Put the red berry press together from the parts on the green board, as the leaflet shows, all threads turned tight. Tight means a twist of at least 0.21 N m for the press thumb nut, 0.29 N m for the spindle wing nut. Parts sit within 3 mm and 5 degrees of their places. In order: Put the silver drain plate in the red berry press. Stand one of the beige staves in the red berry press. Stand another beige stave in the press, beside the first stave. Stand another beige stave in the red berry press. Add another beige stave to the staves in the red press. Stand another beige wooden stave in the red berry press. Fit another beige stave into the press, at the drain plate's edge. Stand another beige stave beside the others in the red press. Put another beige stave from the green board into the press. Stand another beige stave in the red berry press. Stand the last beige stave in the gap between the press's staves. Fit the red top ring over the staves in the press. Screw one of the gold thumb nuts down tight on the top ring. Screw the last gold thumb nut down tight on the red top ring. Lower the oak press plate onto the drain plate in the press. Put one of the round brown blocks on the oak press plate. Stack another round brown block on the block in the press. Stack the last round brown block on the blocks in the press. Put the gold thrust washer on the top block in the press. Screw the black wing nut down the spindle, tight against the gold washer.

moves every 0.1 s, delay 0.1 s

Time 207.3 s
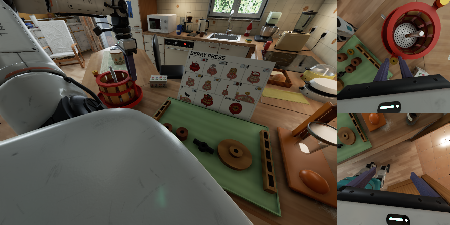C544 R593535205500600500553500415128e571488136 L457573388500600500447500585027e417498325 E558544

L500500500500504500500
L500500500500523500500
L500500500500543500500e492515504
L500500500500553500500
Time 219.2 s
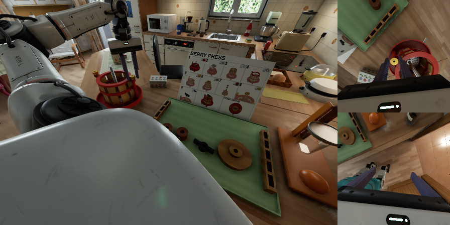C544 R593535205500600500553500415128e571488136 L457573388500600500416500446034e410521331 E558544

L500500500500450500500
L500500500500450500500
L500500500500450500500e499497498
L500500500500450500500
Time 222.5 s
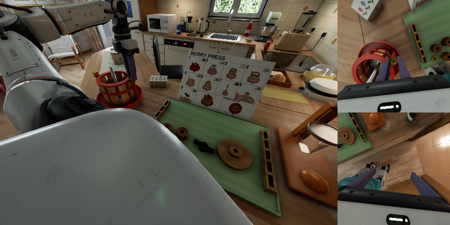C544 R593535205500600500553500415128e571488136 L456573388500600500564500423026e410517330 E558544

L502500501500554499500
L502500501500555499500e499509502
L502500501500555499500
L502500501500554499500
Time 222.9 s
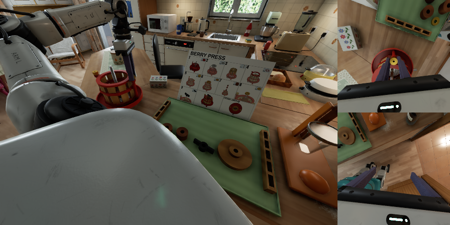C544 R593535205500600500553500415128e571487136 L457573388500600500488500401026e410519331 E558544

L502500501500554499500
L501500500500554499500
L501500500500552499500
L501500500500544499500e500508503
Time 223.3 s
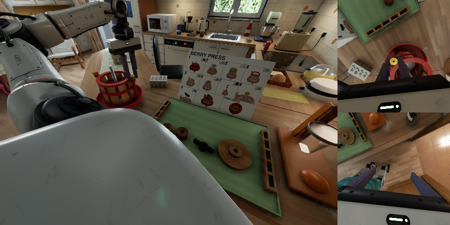C544 R593535205500600500553500415128e571487136 L456573388500600500421500439026e410521331 E558544

L501500500500534500500
L501500500500529500500
L501500500500528500500
L501500501500529500500
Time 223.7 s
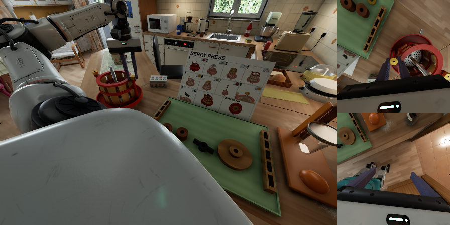C544 R593535205500600500553500415128e571488136 L457574388500600500401500485027e410523332 E558544

L501500501500529499500
L501500500500528499500
L501500500500526500500
L501500500500516500500
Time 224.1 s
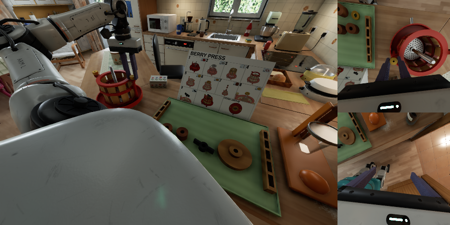C544 R593535205500600500553500415128e571488136 L457574388500600500404501527027e410524332 E558544

hold
hold
L501500500500501500510
L501500500500501500507
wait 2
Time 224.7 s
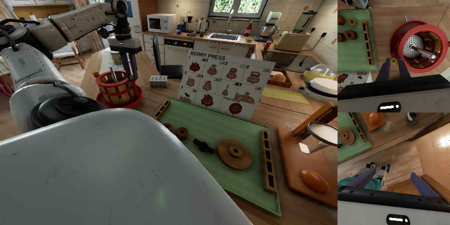C544 R593535205500600500553500415128e571488136 L457573388500600500407500536027e410524332 E558544

hold
hold
hold
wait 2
L499491500
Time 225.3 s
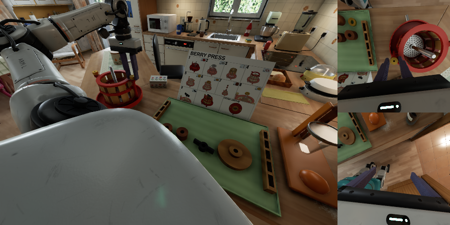C544 R593535205500600500553500415128e571488136 L457574388500600500407500536034e410524332 E558544

L500482499e502491499
L505482493500498500500e503484498
L512487487499494500500e502483496
L520497478498490501500e503482496
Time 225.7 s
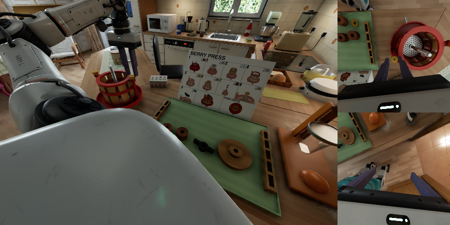C544 R593535205500600500553500415128e571487136 L458568387500600500406500535034e411520332 E558544

L526507471496487501506e503487498
L530518468496486500500
L531526468496485500512
L532530468496485500500
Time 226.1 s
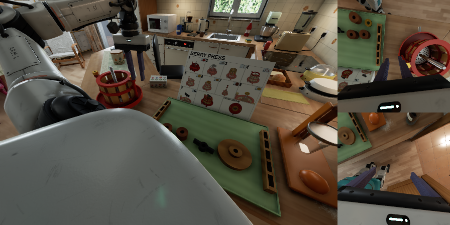C544 R593535205500600500553500415128e571488136 L468570376499600496402500518034e412515331 E558544

L533530469496485500506
L535529469495485499500
L536527468495485499507
L537524468496484498500
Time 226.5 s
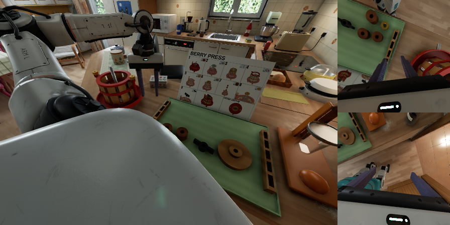C544 R593536205500600500553500415128e571488136 L482583362500599489400500495052e415518335 E558544

L539520468496483498507
L541516468495483498500
L543512468495482498500
L543509469496482498500
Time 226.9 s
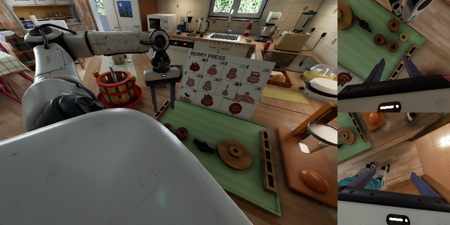C544 R593536205500600500553500415128e571488136 L499592347505599484404500471066e422528343 E558544

L544508469496482498500
L545508470496482497500
L546508471496482497500
L547507472496482497500
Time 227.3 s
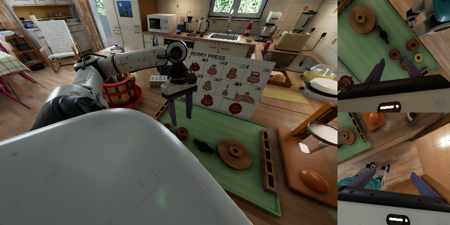C544 R593535205500600500553500415128e571488136 L519596333513597480416500446066e437549351 E558544

L548506473496482496500
L548507475497482496500
L548508475497482496500
L548508476497482495500
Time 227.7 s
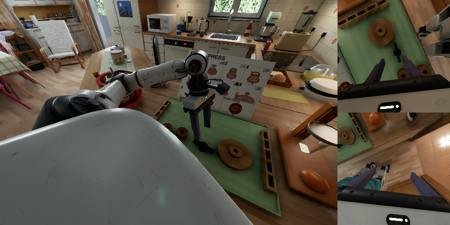C544 R593535205500600500553500415128e571488136 L539599321523595480433500425066e457564352 E558544

L548507477497482495500
L547507479498483495500
L543507483498485496500
L532506488499488497500
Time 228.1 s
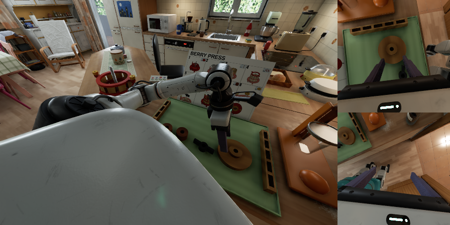C544 R593535205500600500553500415128e571488136 L560603311533593483455500411066e475572348 E558544

L521504492500492497500
L510502496
L503501499500499499500
hold
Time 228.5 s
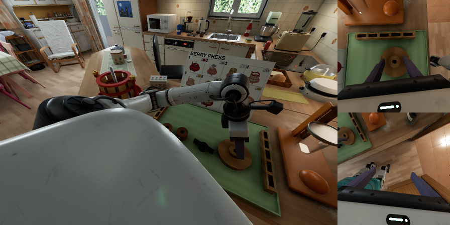C544 R593536205500600500553500415128e571488136 L570605307538592487467500406066e484575345 E558544

hold
L499507500
L499514500500500500493
L499515500
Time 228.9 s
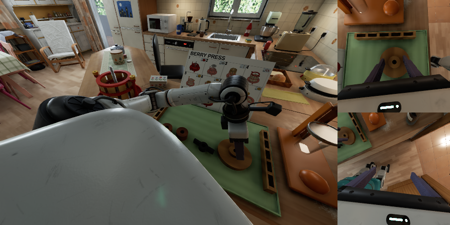C544 R593536205500600500553500415128e571488136 L570607307538592487467500406066e483576345 E558544

L500512500
L500507500
hold
hold
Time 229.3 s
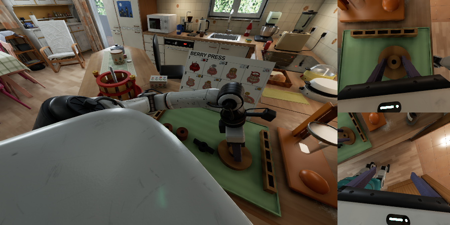C544 R593536205500600500553500415128e571488136 L570611307538591487467500406059e481578344 E558544

L500500500500500500477
hold
hold
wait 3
L500490500
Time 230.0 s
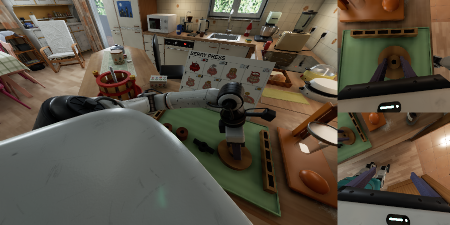C544 R593536205500600500553500415128e571488136 L570611307538591487467500406047e481578344 E558544

L500479500
L499470501
L495467503
L484467510
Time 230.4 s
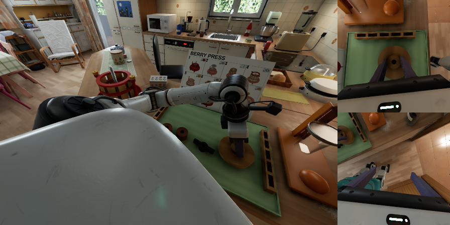C544 R593536205500600500553500415128e571488136 L570603307538591487467500406047e483575346 E558544

L473469517500499500500
L464472523500498500500
L459475525499498500500
L457479527499498501500
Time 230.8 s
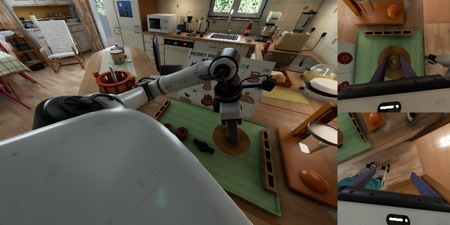C544 R593536205500600500553500415128e571488136 L559590314539591488469501405047e476568350 E558544

L456481528500498501500
L455482528
L456484527500498500500
L465488521
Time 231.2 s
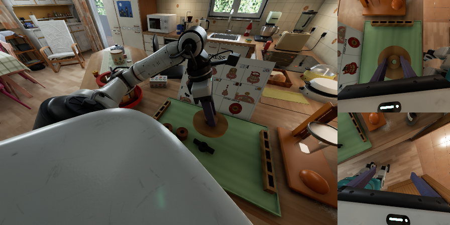C544 R593536205500600500553500415128e571488136 L540581326539591488471500404047e453558353 E558544

L475491515
L480493513500499501500
L481493512
L477491514e460427471
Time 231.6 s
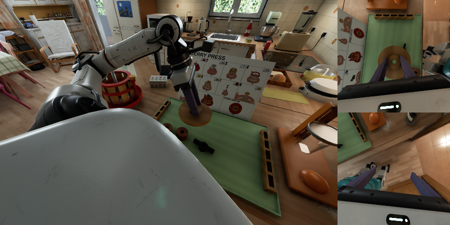C544 R593536205500600500553500415128e571488136 L528577334539591489473500404047e432543349 E558544

L469488519501499500500
L462486525501497500500
L457485528
L455485528500498500500
